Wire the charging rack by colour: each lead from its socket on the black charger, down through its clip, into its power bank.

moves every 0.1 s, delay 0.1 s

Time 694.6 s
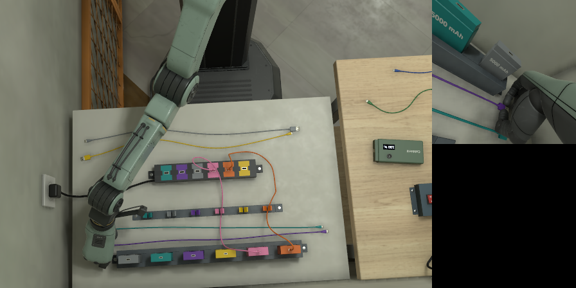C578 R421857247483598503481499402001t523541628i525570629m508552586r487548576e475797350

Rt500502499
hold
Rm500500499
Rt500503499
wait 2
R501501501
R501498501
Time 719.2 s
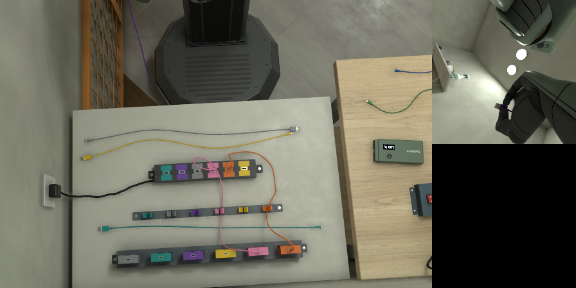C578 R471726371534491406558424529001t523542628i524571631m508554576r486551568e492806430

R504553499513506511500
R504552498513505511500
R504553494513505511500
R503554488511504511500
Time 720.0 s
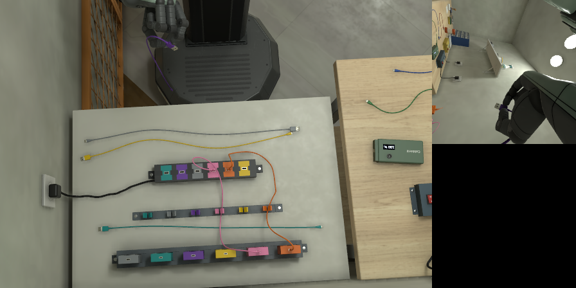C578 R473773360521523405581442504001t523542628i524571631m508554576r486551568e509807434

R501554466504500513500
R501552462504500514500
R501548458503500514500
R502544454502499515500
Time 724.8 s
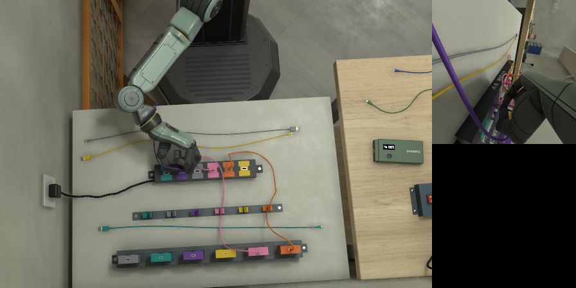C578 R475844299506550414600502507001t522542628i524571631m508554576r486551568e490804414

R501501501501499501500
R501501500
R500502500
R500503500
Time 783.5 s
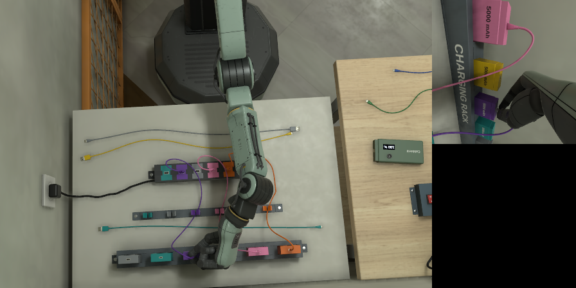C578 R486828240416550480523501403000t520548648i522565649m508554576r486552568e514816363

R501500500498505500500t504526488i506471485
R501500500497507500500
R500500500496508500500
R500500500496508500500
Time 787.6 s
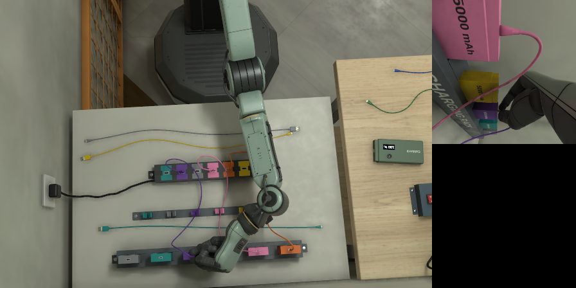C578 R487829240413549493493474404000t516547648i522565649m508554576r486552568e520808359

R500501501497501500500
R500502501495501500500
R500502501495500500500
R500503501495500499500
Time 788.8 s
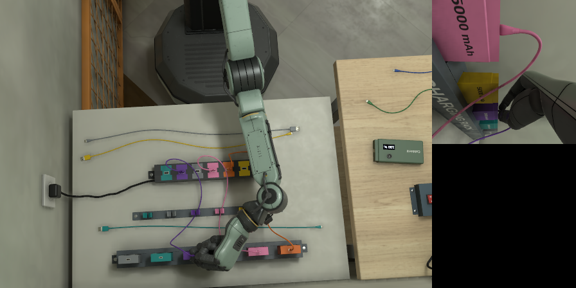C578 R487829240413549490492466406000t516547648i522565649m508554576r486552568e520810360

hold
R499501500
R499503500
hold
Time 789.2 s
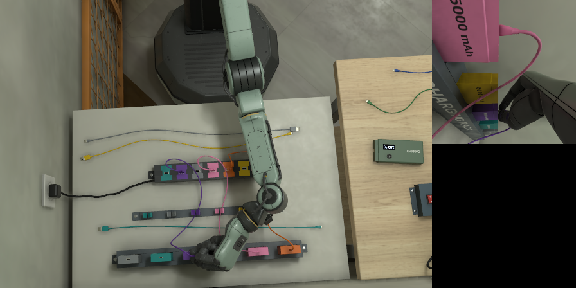C578 R487829240413549490492466406000t516547648i522565649m508554576r486552568e520810360

hold
R499503500500500498500
R499503500500500496500
R499503500501500496500
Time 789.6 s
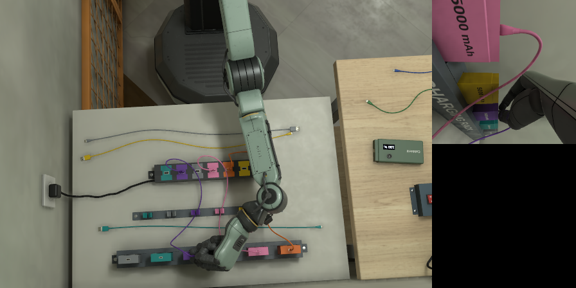C578 R487829240414550490491466406000t515547647i522565649m508554576r486552568e520811361

R499503499501500497500
R499504499500500501500
R500505500500500506500
R501505500500500508500
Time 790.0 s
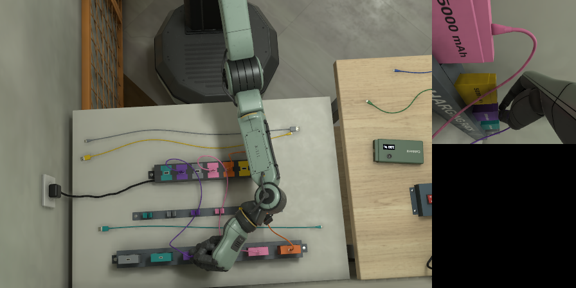C578 R487830240415551490491466406000t515548647i522565649m508554576r486552568e520810360

R501505500500500508500
R500504500500500501500t506513496i502488495
R499502500500500495500
R499502500501500495500
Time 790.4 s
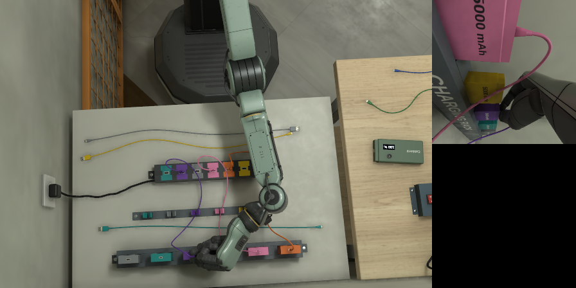C578 R487830240412546489493465406000t515548647i522565649m508554576r486552568e520810360

hold
hold
R499504501496500498500
R498504501493500496500
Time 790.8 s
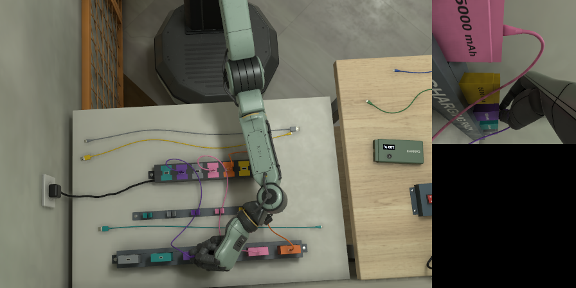C578 R487830240414549488492464407000t515548647i522565649m508554576r486552568e520812361

R498504501496500496500
R499504500499500497500
R499505500500500501500
R500506500500500506500t507512497i502487495
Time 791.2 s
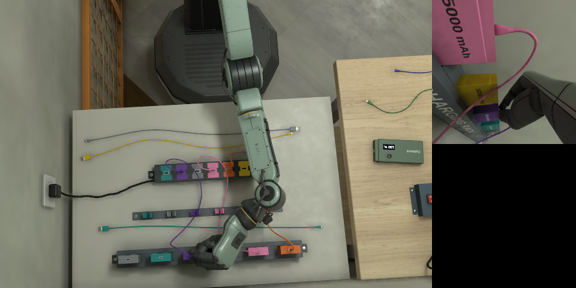C578 R487830241415551486491460409000t515549647i522566649m508554576r486552568e519813362

R500507500500500509500
R500506500500500508500
R499505499500500501500
R498504499500500495500
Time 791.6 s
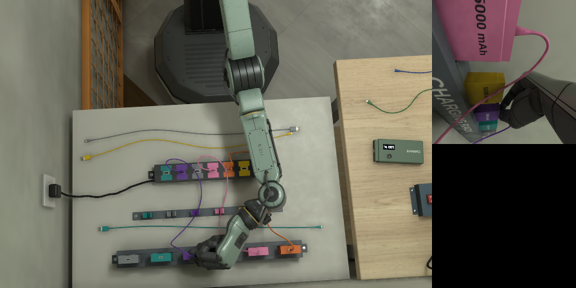C578 R487830241411542486495459409000t514549647i522566649m508554576r486552568e520813362

R498504500501500495500t508511496
hold
hold
hold
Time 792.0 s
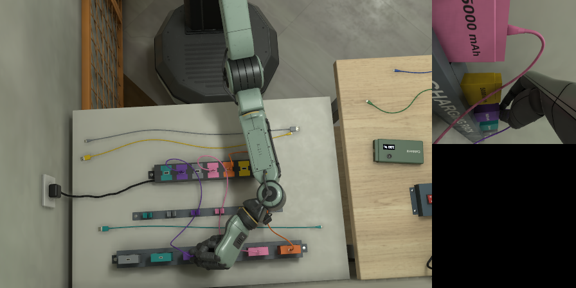C578 R487830241413547486493460409000t515549647i522566649m508554576r486552568e520813362

R499504500
R499503499502500499500
R499501499504500499500
R499500499504500500500
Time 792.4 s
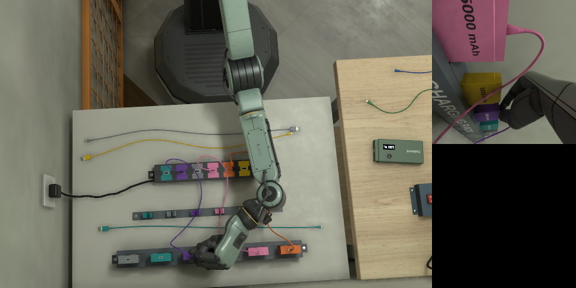C578 R487830241413548487492461408000t515548647i522566649m508554576r486552568e520813362

R499500499503500500500
R500499500503500500500
hold
hold
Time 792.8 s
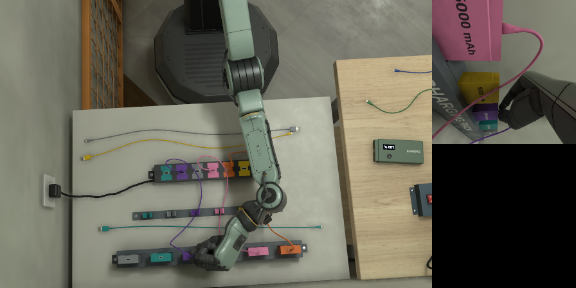C578 R487829241413548489493466406000t517548647i522566649m508554576r486552568e520811361

hold
R500497500
R501492500
R502485501
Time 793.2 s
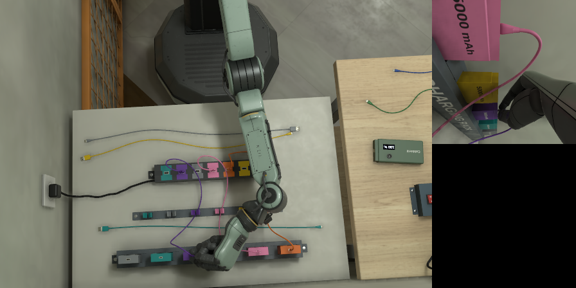C578 R487828241413548489493466406000t518548648i522566649m508554576r486552568e520811361

R503479503
R505476508
R507474512
R507473514
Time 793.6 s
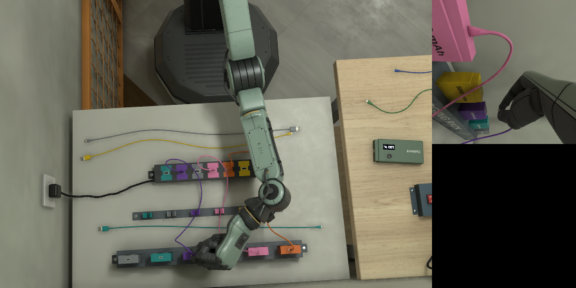C578 R488819243413548489493466406000t518548648i522566649m508554576r486552568e521813362

R507474515
R506480513
R503487508
R501494503
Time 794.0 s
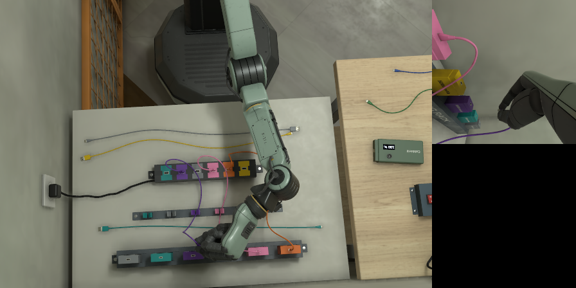C578 R491808249413548489493466406000t518548648i522566649m508554576r486552568e522816364

Rt503513496
hold
hold
R500499501
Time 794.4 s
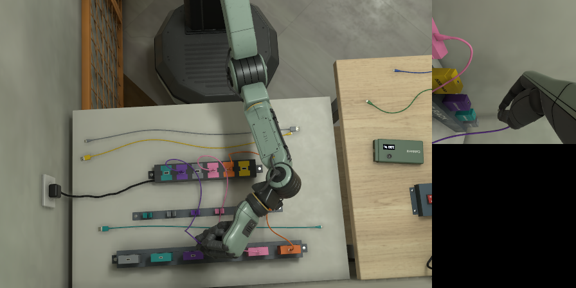C578 R491808249413548489493466406000t517548648i522566649m508554576r486552568e522816364

hold
R500497501
R501493502
R501488505
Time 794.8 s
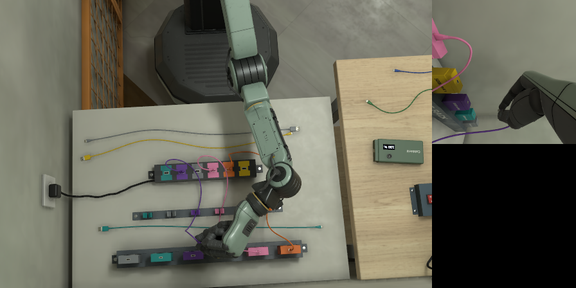C578 R492807250413548489493466406000t517548648i522566649m508554576r486552568e523816364

R501484508
R501482509
R501481510
R500482513
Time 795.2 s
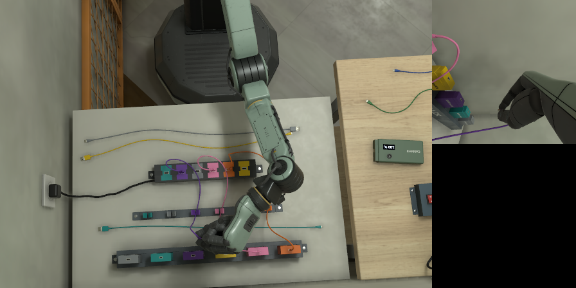C578 R492800253413548489493466406000t517548648i522566649m508554576r486552568e523816365

R499483516
R498484518
R498485520
R498485520
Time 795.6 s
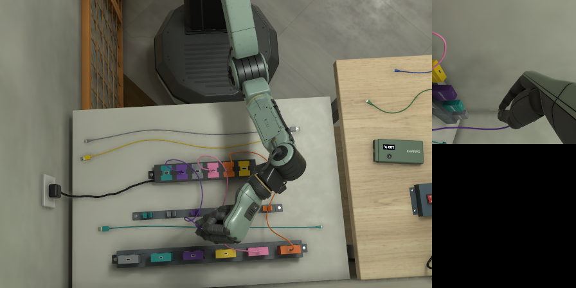C578 R492792261413548489493466406000t517548648i522566649m508554576r486552568e523819367

R498486518501501500500
R498490513
R499494508
R499497504
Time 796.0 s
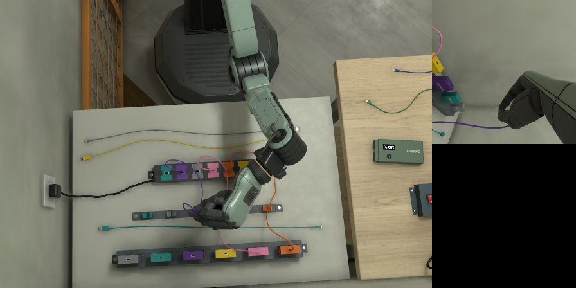C578 R491787267413549489493466406000t517548648i522566649m508554576r486552568e524820368

hold
R500500500
hold
Rt502513495
hold
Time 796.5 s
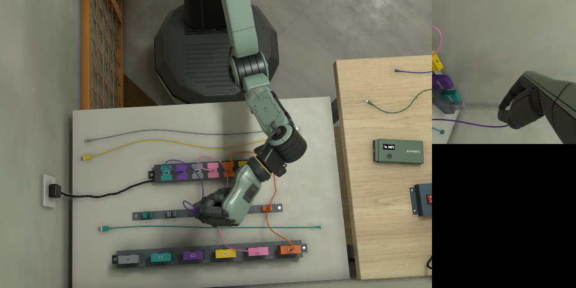C578 R491787268413549490492466406000t517548648i522566649m508554576r486552568e524820368

R499495503500501500500
R497487507501501500500
R494475515502502501500
R492464523503504501500
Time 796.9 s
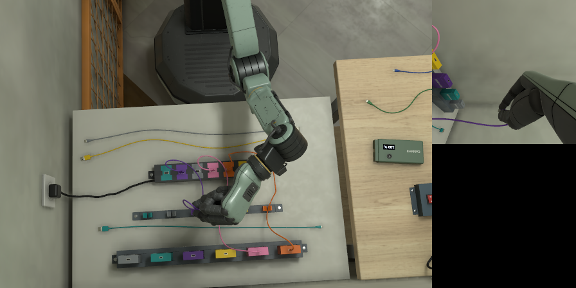C578 R489781271413548492491468406000t516548647i522566649m508554576r486552568e524818366

R491460532503503500500
R491462540503501500500
R492468547502500500500
R492475552501499500500
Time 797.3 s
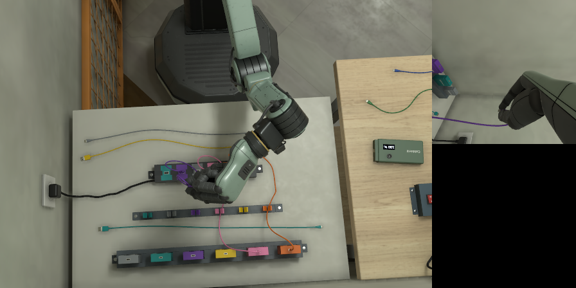C578 R486766286413548495489471405000t516548647i522566649m508554576r486552568e525815365

R491484555500498501500
R490491557500498501500
R488498557501500501500
R486503556502502502500
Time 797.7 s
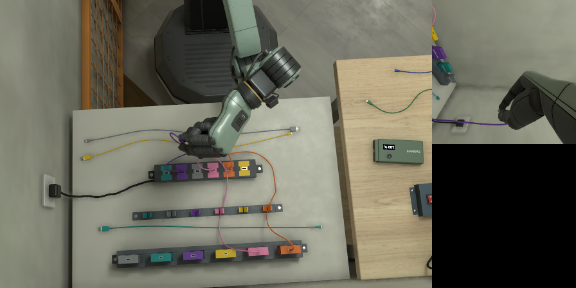C578 R481760313412547491494470405000t516548647i522566649m508554576r486552568e526821369

R485510555504505502500
R485515553505508501500
R488523549507511501500
R492531545509514501500
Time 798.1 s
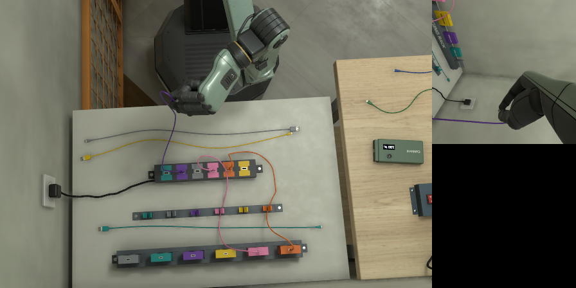C578 R476765335411546500487475404000t516548647i522566649m508554576r486552568e526829376

R496538540508516501500
R499544535507515502500
R499547530505512504500
R498547526504509505500
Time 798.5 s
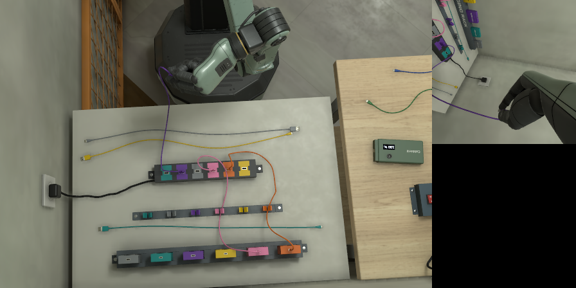C578 R474782352412542523468484406000t516548647i522566649m508554576r486552568e524844393

R497546524504507504500
R495545522503505504500
R493544521503504504500
R491547522504504504500
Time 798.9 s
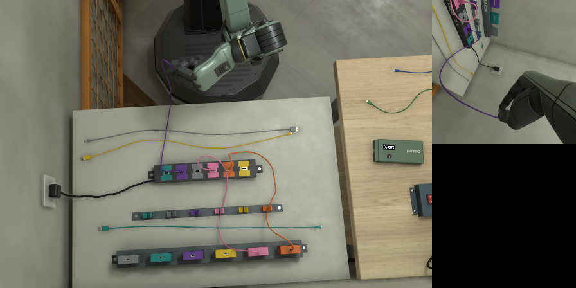C578 R472802363412534532461486409000t516548647i522566649m508554576r486552568e515857418

R489550522505504503500
R488551522507505502500
R488553521508506502500
R488554520508507502500
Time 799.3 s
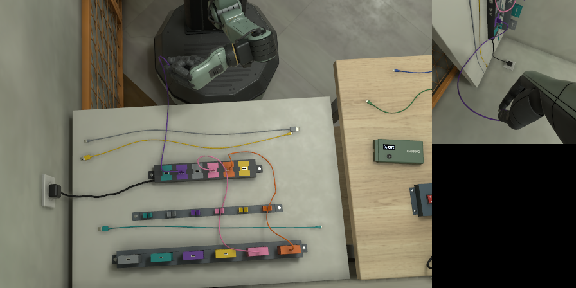C578 R468824374413526541455492411000t516548647i522566649m508554576r486552568e505862442

R489554520508508502500
R490555518509508502500
R491556516509508503500
R493557513508508503500
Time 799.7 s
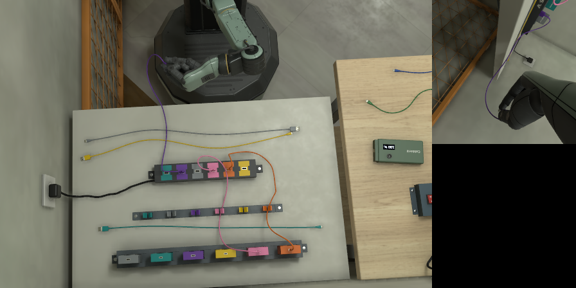C578 R462852384418514556444502417000t516548647i522566649m508554576r486552568e500862455

R495558509506506502500
R499557502504503501500
R504555494501499500500
R509552484497493498500
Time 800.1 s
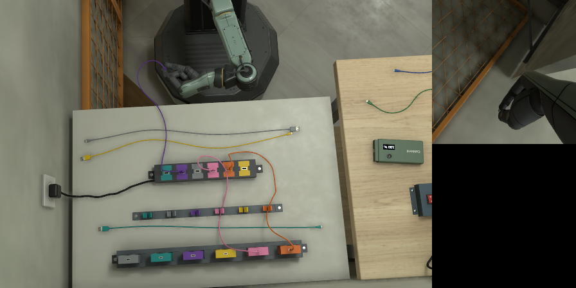C578 R462874386421507562439506421000t516548647i522566649m508554576r486552568e500861456

R513548476495489496500
R517543471492486493500
R520540469491483490500
R521540470491483489500
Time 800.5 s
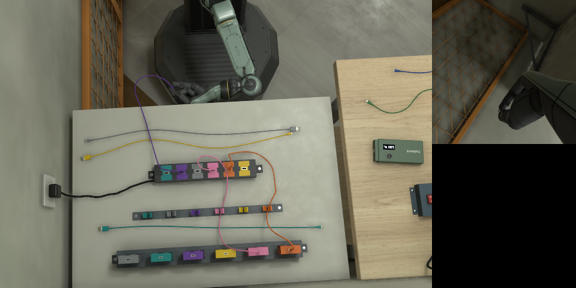C578 R468895374413516546454502411000t516548647i522566649m508554576r486552568e500862453

R520542472491484489500
R516543476493487490500
R511543482496490491500
R505539488498492493500
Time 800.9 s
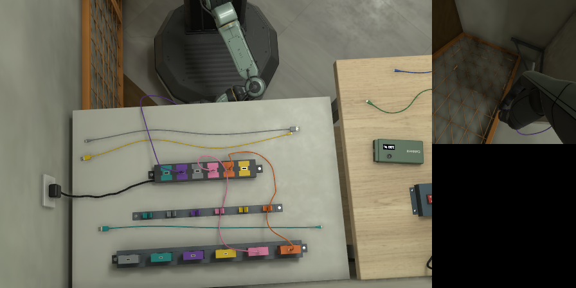C578 R476917361409534523474497403000t516548647i522566649m508554576r486552568e501862450

R499533494499495495500
R496526497500497497500
R496521499501498498500
R496518501501499498500
